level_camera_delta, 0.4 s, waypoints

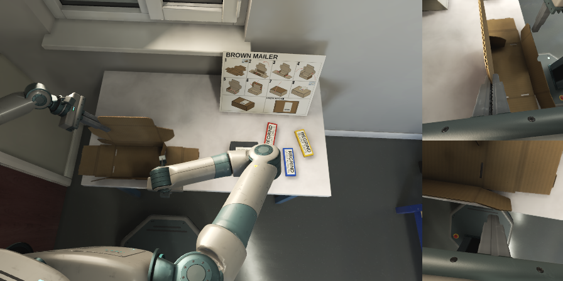R -170 1124 171, -5 100 1, 100 5 -3, 0. L -408 979 397, 58 81 -10, -3 -11 -99, 2. Base. Camera 1969, 0 94 33, 100 0 0

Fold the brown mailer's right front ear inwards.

R513508578500500510500 L499508499500500500498 B500500500
